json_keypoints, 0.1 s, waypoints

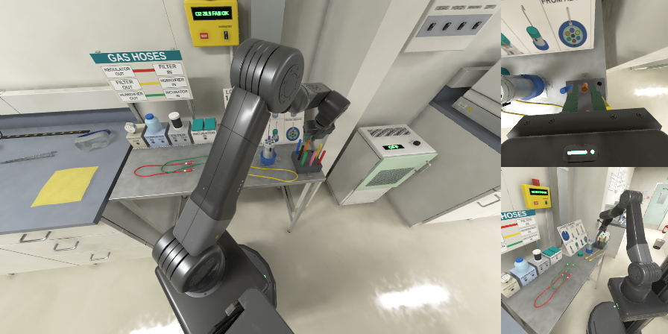R 129 -657 141, 27 -21 -94, -60 -80 0, 22. Base. Camera -115 -55 664, 46 -43 -78, -68 -73 0
{"arm": {"points": [96.5, -632.5, 253.7, 142.1, -640.2, 140.9, 116.7, -674.2, 140.9]}, "base": [0.0, 0.0, 0.000]}

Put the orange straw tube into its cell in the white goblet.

{"arm": {"points": [97.0, -632.8, 254.2, 135.5, -649.3, 141.3, 123.2, -665.6, 141.4]}, "base": [0.1, 0.0, 0.000]}
